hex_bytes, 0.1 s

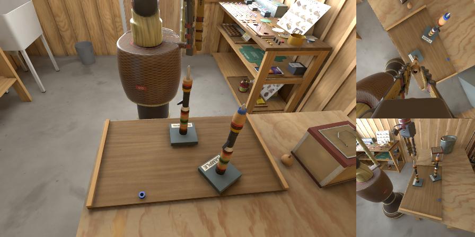R 48 219 530, 7 100 -2, -35 0 -94, 29. Camera 622, 3 69 72, 100 -4 0

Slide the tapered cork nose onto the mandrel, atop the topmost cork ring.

7E980088B800800800D28
